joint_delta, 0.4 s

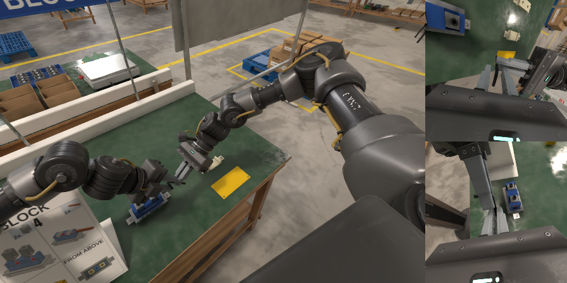R joints 92 38 -124 100 -17 28 -123, 487 -112 967, -17 75 -64, 98 22 0, 6. L joints 67 14 -75 104 -62 -23 -3, 474 -87 987, 13 -62 -77, 17 -75 64, 24. Torso joints 813. Head -29 46. Camera 121 -39 1510, 61 -33 -72, -48 -88 0

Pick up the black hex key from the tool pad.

R500500500500500500500494 L501500500502499500502476 E501500
